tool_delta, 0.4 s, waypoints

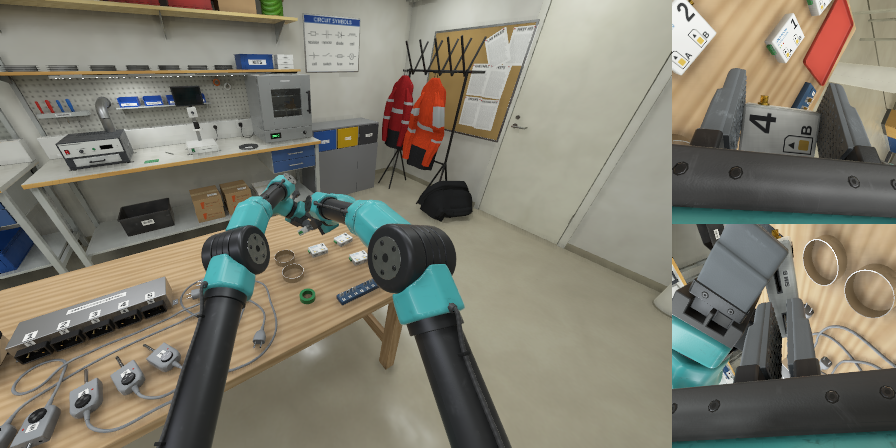R -79 497 776, -50 66 56, 49 75 -45, 9. L -89 530 844, 74 64 22, 67 -65 -36, 55. Camera 722, 0 54 84, 100 0 0

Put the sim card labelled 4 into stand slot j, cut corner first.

R499499507500500500501 L500500500500500500486
